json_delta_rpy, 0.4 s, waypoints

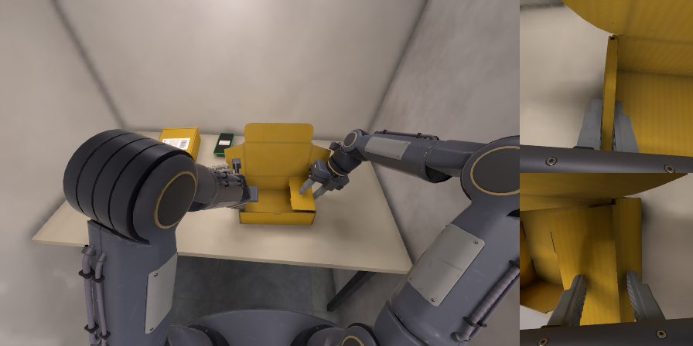R 488 -162 83, 1 46 -89, -2 -89 -46, 42. L 508 59 39, 57 -1 -82, -2 -100 0, 8. Base. Head 0 46. Camera 53 -1 629, 69 0 -72, 0 -100 0

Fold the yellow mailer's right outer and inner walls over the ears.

{"right": {"position": {"x": -0.1, "y": 6.0, "z": -12.7}, "rotation": {"roll": -16.7, "pitch": 0.2, "yaw": 0.0}}, "left": {"position": {"x": -0.7, "y": -1.8, "z": -3.1}, "rotation": {"roll": -0.1, "pitch": 0.5, "yaw": -0.2}, "grip": 0.00}}
